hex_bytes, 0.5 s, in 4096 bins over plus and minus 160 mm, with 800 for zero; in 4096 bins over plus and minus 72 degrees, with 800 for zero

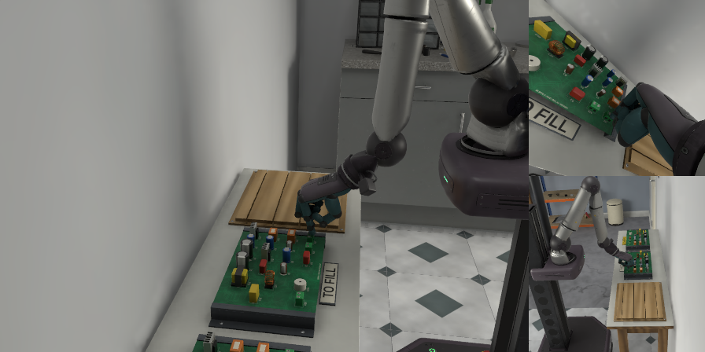R 96 547 989, -10 99 10, -98 -11 17, 0, tips 21 43 80, 18 45 124, 6 44 74, -10 40 66, -22 38 59. Base. Camera 586, 0 39 92, 100 1 0

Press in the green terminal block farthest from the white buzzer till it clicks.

7F17DF83F800800800FFF8008008007FB82880D800800800800800800800800800800800800
